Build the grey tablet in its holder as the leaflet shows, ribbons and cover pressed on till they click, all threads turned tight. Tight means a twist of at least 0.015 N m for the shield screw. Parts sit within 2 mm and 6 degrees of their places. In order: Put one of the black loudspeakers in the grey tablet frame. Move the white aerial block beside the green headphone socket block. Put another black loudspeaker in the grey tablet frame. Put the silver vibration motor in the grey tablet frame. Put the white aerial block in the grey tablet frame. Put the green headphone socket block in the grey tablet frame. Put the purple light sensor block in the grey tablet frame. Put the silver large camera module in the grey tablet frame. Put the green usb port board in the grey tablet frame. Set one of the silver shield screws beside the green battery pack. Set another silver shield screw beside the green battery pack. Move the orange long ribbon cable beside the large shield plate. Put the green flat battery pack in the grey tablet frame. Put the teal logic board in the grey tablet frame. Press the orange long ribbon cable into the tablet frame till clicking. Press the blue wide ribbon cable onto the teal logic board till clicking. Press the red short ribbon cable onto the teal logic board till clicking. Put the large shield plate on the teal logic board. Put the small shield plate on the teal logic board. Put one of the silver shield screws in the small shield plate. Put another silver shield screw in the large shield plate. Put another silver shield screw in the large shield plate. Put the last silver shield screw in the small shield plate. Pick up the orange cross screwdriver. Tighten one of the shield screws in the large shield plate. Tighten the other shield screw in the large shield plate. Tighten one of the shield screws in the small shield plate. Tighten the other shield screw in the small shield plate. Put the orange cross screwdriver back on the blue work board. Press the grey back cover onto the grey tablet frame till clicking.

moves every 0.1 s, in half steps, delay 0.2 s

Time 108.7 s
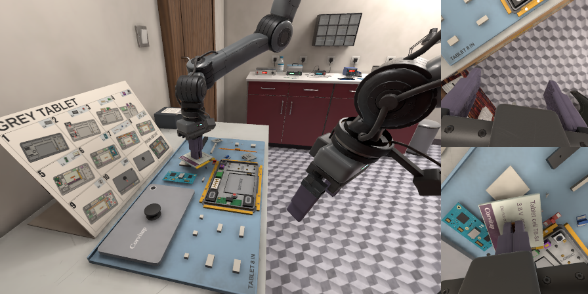C528 R478590396500600500562500578004e541501444 L537571323484596523582500557093e614470279

R547500466500412498500
R547500466500412500500
R549498465500412500500
R549498465500412500500
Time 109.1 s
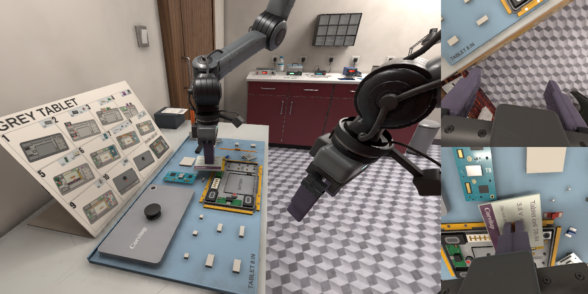C528 R488590388500600500499500600004e537500448 L537571323484596523582500557093e614470279

R549500465500412498500
R549504464500412498500e465486491
R547512464500412500500e463484485
R545520468500416500500e468488479
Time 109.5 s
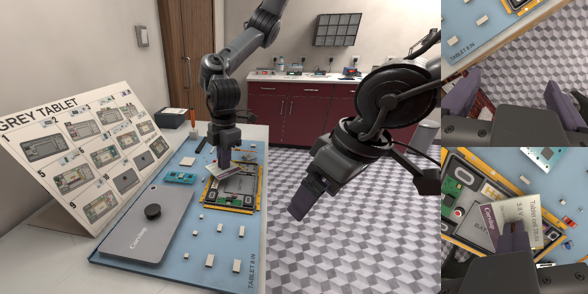C528 R500590380500600500436500577004e532498448 L537571323484596523582500557093e614470279

R540520472500430500500e476492478
R526516480500450500500e482494482
R513510491500474500500
hold
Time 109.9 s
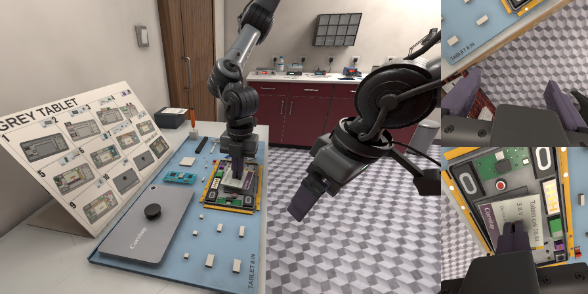C528 R509594374500600500404500529004e525495444 L537571323484596523582500557093e614470279

hold
hold
R500506500500500498500
R500514500
